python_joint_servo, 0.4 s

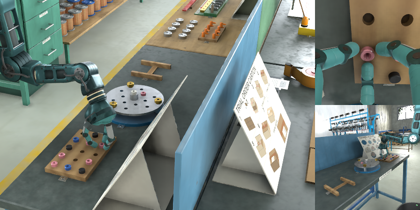R joints 48 0 103 -18 -67 -152, 300 -291 32, 0 0 -100, -27 96 0, 27, tips 0 -22 153, 19 11 153, -19 11 152. Torso joints 794. Base. Camera -131 -1537 940, 39 77 -50, 89 -45 1
arm.servo_j([0.834, 0.007, 1.789, -0.322, -1.170, -2.648])
arm.gripper.move(0.027)
arm.move_thumb(0.000, -0.022, 0.153)
arm.move_index(0.019, 0.011, 0.153)
arm.move_middle(-0.019, 0.011, 0.152)
torso.move(0.794)
base.move(0.000, 0.000, 0.000)

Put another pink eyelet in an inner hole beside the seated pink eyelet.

arm.servo_j([0.834, 0.006, 1.787, -0.324, -1.167, -2.645])
arm.gripper.move(0.017)
arm.move_thumb(0.000, -0.016, 0.153)
arm.move_index(0.014, 0.008, 0.153)
arm.move_middle(-0.015, 0.009, 0.152)
